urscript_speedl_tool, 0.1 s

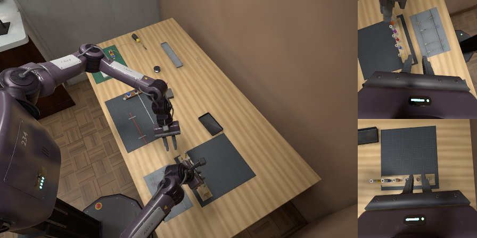R 49 970 350, 46 85 27, 51 0 -86, 20. L -77 944 475, 14 86 -48, -99 10 -11, 26. Base. Camera 1905, -4 83 55, 100 5 0

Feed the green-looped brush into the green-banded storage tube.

speedl(in_tool([0.015, -0.002, -0.031, 0.00, 0.00, 0.00]), a=5) # right
rq_move(209) # right
speedl(in_tool([-0.002, -0.001, -0.002, -0.05, -0.06, 0.18]), a=5) # left
rq_move(195) # left
set_base([0.000, 0.000, 0.00])
